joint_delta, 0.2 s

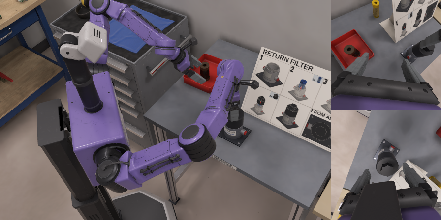R joints 115 14 71 76 83 99 36, 555 -24 172, 6 1 -100, 18 98 2, 94. L joints 155 52 40 132 69 62 50, 491 178 210, 61 -10 -79, -16 -99 0, 94. Torso joints 770. Base. Camera 183 -886 1269, 8 65 -75, 96 -26 -11

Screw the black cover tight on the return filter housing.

R540585524669462429531500 L499499500499500500500501 B500500500
